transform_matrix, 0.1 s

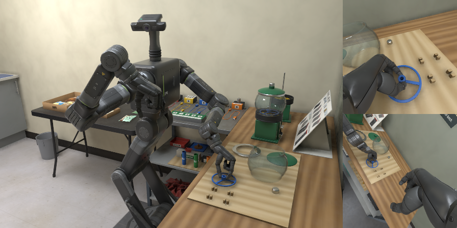R 261 -508 404, 0 0 -100, 88 48 0, 36, tips 15 12 125, 15 81 126, 6 44 74, -10 41 66, -21 39 60. L 446 -212 36, 4 -45 -89, -100 -9 0, 6, tips 15 -31 124, 15 -61 125, 7 -44 64, -9 -41 57, -21 -41 52. Base. Camera 736 -1271 718, -43 84 -33, 89 45 -2
right matrix: -0.480 0.877 0.000 0.261 0.877 0.480 0.003 -0.508 0.003 0.001 -1.000 0.404; gripper: 0.036; thumb: 0.015 0.012 0.125; index: 0.015 0.081 0.126; middle: 0.006 0.044 0.074; ring: -0.010 0.041 0.066; little: -0.021 0.039 0.060
left matrix: 0.075 -0.996 0.042 0.446 -0.887 -0.086 -0.454 -0.212 0.456 -0.003 -0.890 0.036; gripper: 0.006; thumb: 0.015 -0.031 0.124; index: 0.015 -0.061 0.125; middle: 0.007 -0.044 0.064; ring: -0.009 -0.041 0.057; little: -0.021 -0.041 0.052
base: 0.000 0.000 0.000

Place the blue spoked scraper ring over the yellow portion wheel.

right matrix: -0.480 0.877 0.000 0.261 0.877 0.480 0.004 -0.508 0.004 0.002 -1.000 0.404; thumb: 0.016 0.011 0.125
left matrix: 0.083 -0.995 0.046 0.446 -0.887 -0.095 -0.453 -0.204 0.455 -0.003 -0.891 0.062; gripper: 0.000; thumb: 0.018 -0.057 0.113; index: 0.020 -0.036 0.113; middle: 0.007 -0.045 0.063; ring: -0.010 -0.042 0.057; little: -0.021 -0.041 0.051
